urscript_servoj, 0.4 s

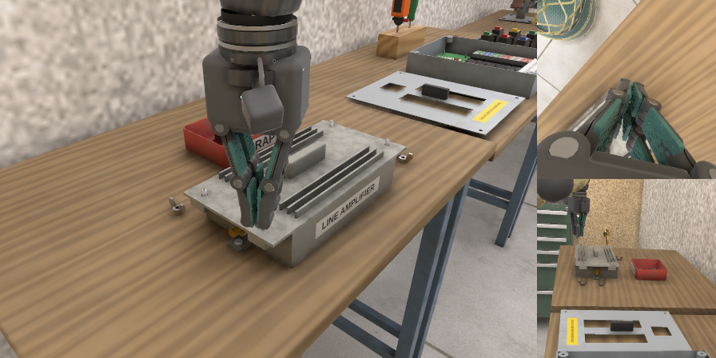R joints 119 34 79 109 -66 -88 -35, 650 -38 116, 0 0 -100, 96 29 1, 3. Torso joints 453. Camera 466 253 352, 44 -73 -52, -86 -51 -1
servoj([2.0718, 0.5983, 1.3788, 1.9028, -1.1546, -1.5296, -0.6132])
rq_move(248)
set_torso([0.453])

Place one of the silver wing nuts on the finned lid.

servoj([1.9946, 0.6423, 1.4769, 1.9367, -1.1917, -1.6014, -1.4046])
rq_move(255)
set_torso([0.454])
